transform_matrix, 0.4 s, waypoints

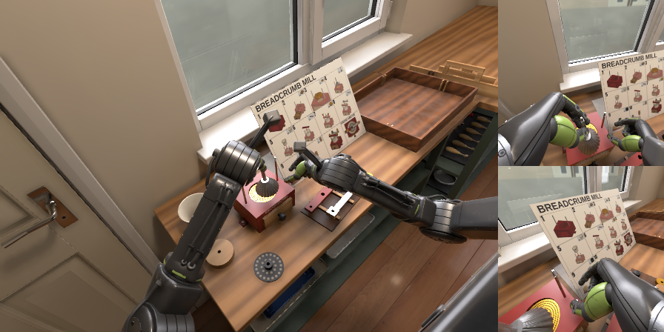R 544 -98 113, 53 40 -75, 59 -81 -1, 18, tips 15 24 124, 15 70 125, 6 43 74, -10 40 66, -21 39 60. L 531 5 223, 6 -53 -84, -99 -10 0, 1, tips 14 -37 124, 25 -52 126, 6 -55 125, -10 -42 56, -22 -42 51. Base. Camera 109 237 682, 66 -31 -69, -54 -83 -13
right matrix: 0.606 0.589 0.535 0.544 0.437 -0.808 0.396 -0.098 0.665 -0.006 -0.747 0.113; gripper: 0.018; thumb: 0.015 0.024 0.124; index: 0.015 0.070 0.125; middle: 0.006 0.043 0.074; ring: -0.010 0.040 0.066; little: -0.021 0.039 0.060
left matrix: 0.089 -0.994 0.055 0.531 -0.839 -0.105 -0.533 0.005 0.536 0.001 -0.844 0.223; gripper: 0.001; thumb: 0.014 -0.037 0.124; index: 0.025 -0.052 0.126; middle: 0.006 -0.055 0.125; ring: -0.010 -0.042 0.056; little: -0.022 -0.042 0.051
base: 0.000 0.000 0.000

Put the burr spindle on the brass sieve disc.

right matrix: 0.596 0.592 0.543 0.544 0.435 -0.806 0.402 -0.098 0.675 -0.003 -0.738 0.113; gripper: 0.019; thumb: 0.015 0.023 0.124; little: -0.021 0.039 0.059
left matrix: 0.089 -0.994 0.057 0.557 -0.840 -0.106 -0.532 -0.002 0.535 0.000 -0.845 0.206; gripper: 0.000; thumb: 0.017 -0.049 0.120; index: 0.023 -0.047 0.123; middle: 0.005 -0.050 0.123; ring: -0.011 -0.042 0.056; little: -0.021 -0.042 0.051
